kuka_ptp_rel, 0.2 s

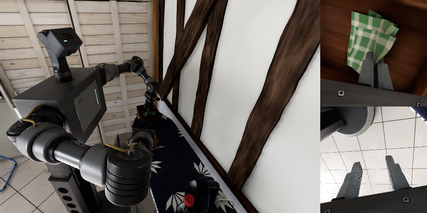R joints 97 26 -117 125 -68 5 115, 363 -198 1061, -21 -4 -98, 93 -33 -19, 40. L joints 89 67 -126 109 -69 -19 -25, 345 536 970, -10 24 -96, 38 -89 -27, 3. Torso joints 919. Base. Camera 504 -624 1760, -5 85 -53, 100 6 1

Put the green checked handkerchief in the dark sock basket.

R: PTP_REL {A1 -0.01, A2 -0.13, A3 0.02, A4 -0.10, A5 -0.02, A6 0.06, A7 0.04}
L: PTP_REL {A1 -2.42, A2 -5.69, A3 -0.12, A4 -1.30, A5 -1.60, A6 -0.75, A7 5.46}
L: GRIP(0.6)
